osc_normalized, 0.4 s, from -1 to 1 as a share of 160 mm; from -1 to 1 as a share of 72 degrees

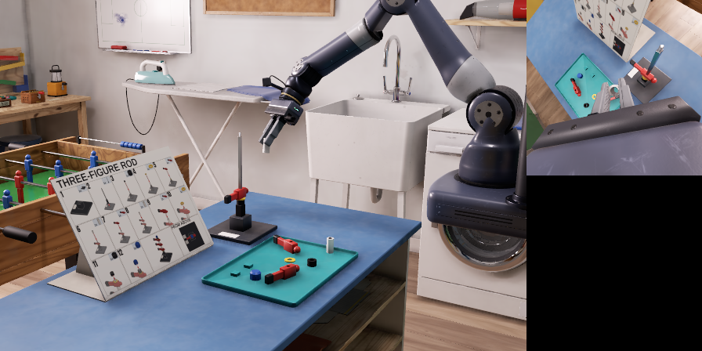R 630 125 1028, 25 56 -79, 87 -49 -7, 17. Base. Camera -308 1640 1407, 51 -82 -26, -85 -53 0

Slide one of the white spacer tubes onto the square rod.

[0.362, -0.120, 0.224, -0.081, 0.010, -0.046, 0.81, 0.000, 0.000, 0.000]
